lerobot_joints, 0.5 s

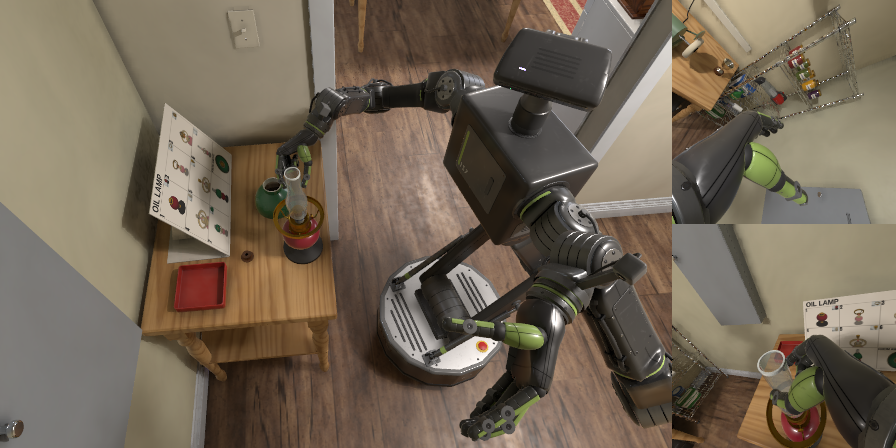R joints 29 49 -14 124 55 -67 75, 499 -182 315, 22 73 -65, 96 -29 0, 20, tips 15 22 124, 14 70 125, 6 45 63, -10 43 56, -22 42 51. L joints 109 78 -52 118 -129 95 -26, 439 442 679, 99 -13 3, -13 -92 38, 96, tips 15 12 123, 21 -106 124, 4 -106 125, -13 -107 122, -28 -104 102. Torso joints 447. Base. Camera 611 519 1195, -17 -52 -84, -95 33 -2
{"right_j1.pos": 28.6, "right_j2.pos": 48.9, "right_j3.pos": -14.0, "right_j4.pos": 123.8, "right_j5.pos": 55.0, "right_j6.pos": -67.4, "right_j7.pos": 75.3, "right_grip.pos": 21, "right_thumb_x.pos": 14.6, "right_thumb_y.pos": 21.8, "right_thumb_z.pos": 124.1, "right_index_x.pos": 14.4, "right_index_y.pos": 69.8, "right_index_z.pos": 125.5, "right_middle_x.pos": 6.4, "right_middle_y.pos": 44.6, "right_middle_z.pos": 62.7, "right_ring_x.pos": -9.8, "right_ring_y.pos": 42.9, "right_ring_z.pos": 56.1, "right_little_x.pos": -22.1, "right_little_y.pos": 41.8, "right_little_z.pos": 50.7, "left_j1.pos": 109.1, "left_j2.pos": 77.8, "left_j3.pos": -51.7, "left_j4.pos": 117.8, "left_j5.pos": -129.0, "left_j6.pos": 95.4, "left_j7.pos": -25.7, "left_grip.pos": 100, "left_thumb_x.pos": 15.0, "left_thumb_y.pos": 12.0, "left_thumb_z.pos": 123.1, "left_index_x.pos": 21.1, "left_index_y.pos": -105.7, "left_index_z.pos": 124.2, "left_middle_x.pos": 3.9, "left_middle_y.pos": -106.2, "left_middle_z.pos": 125.3, "left_ring_x.pos": -12.6, "left_ring_y.pos": -106.9, "left_ring_z.pos": 121.5, "left_little_x.pos": -28.2, "left_little_y.pos": -104.4, "left_little_z.pos": 102.2, "t1.pos": 447.1, "forward.pos": 0.0, "left.pos": 0.0, "turn_left.pos": 0.0}

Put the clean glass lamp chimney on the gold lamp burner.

{"right_j1.pos": 26.4, "right_j2.pos": 48.7, "right_j3.pos": -14.0, "right_j4.pos": 123.6, "right_j5.pos": 53.8, "right_j6.pos": -65.6, "right_j7.pos": 74.7, "right_grip.pos": 6, "right_thumb_x.pos": 15.9, "right_thumb_y.pos": 36.6, "right_thumb_z.pos": 121.2, "right_index_x.pos": 17.3, "right_index_y.pos": 54.8, "right_index_z.pos": 121.4, "right_middle_x.pos": 6.4, "right_middle_y.pos": 44.7, "right_middle_z.pos": 62.7, "right_ring_x.pos": -9.9, "right_ring_y.pos": 42.3, "right_ring_z.pos": 56.0, "right_little_x.pos": -21.8, "right_little_y.pos": 41.9, "right_little_z.pos": 50.7, "left_j1.pos": 109.1, "left_j2.pos": 77.8, "left_j3.pos": -51.7, "left_j4.pos": 117.8, "left_j5.pos": -129.0, "left_j6.pos": 95.4, "left_j7.pos": -25.7, "left_grip.pos": 100, "left_thumb_x.pos": 15.0, "left_thumb_y.pos": 11.9, "left_thumb_z.pos": 123.1, "left_index_x.pos": 21.1, "left_index_y.pos": -105.6, "left_index_z.pos": 124.2, "left_middle_x.pos": 3.9, "left_middle_y.pos": -106.2, "left_middle_z.pos": 125.3, "left_ring_x.pos": -12.6, "left_ring_y.pos": -106.9, "left_ring_z.pos": 121.5, "left_little_x.pos": -28.2, "left_little_y.pos": -104.4, "left_little_z.pos": 102.2, "t1.pos": 447.1, "forward.pos": -0.2, "left.pos": -0.2, "turn_left.pos": 0.0}
